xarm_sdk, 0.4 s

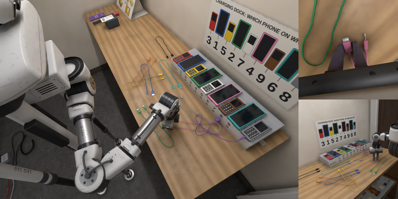R 534 -234 13, 0 0 -100, 65 76 0, 20. Base. Camera 383 -518 737, 15 55 -82, 89 -44 -13
arm.set_servo_cartesian([534.1, -234.5, 13.4, 179.8, -0.1, 139.4])
arm.set_gripper_position(155)
base.move(0.0, 0.0, 0.0)

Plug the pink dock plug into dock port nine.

arm.set_servo_cartesian([534.1, -234.5, 20.5, 179.8, -0.1, 139.1])
arm.set_gripper_position(0)
base.move(0.1, 0.0, 0.0)
